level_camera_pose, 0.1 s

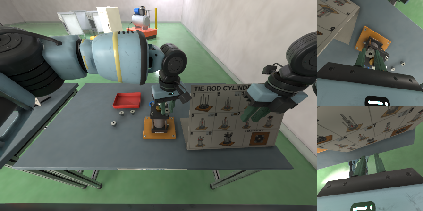R 311 284 224, -1 100 0, 100 1 -7, 26. L 35 326 297, 0 100 0, -96 0 -27, 25. Base. Head 0 45. Camera 504, 0 71 71, 100 0 0
R578571306499600500600501493026 L509582324500600500404500473025 B500500500 E500500

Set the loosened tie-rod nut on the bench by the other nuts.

L509581324500600500430500429019
